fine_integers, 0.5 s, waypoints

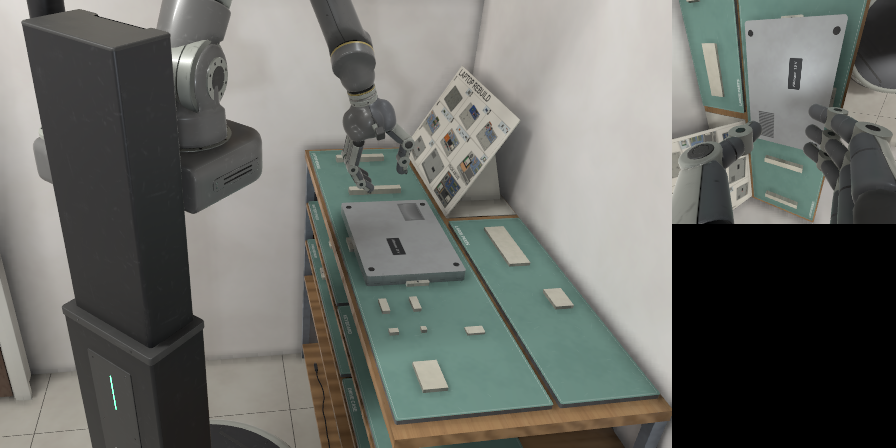R 497 -144 193, 22 -22 -95, -66 69 -31, 59, tips 0 -42 176, 30 41 179, 0 40 179, -30 41 179. Base. Camera -670 -773 837, 72 46 -51, 56 -83 5
49726,-14412,19252,-11109,27683,-4377,5906,0,-4243,17619,3034,4055,17852,0,3993,17863,-3034,4056,17859,0,0,0

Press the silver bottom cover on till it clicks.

49384,-13676,20444,-11120,27745,-4407,5975,0,-4287,17610,3034,4092,17847,0,4026,17858,-3034,4094,17854,1,-5,3
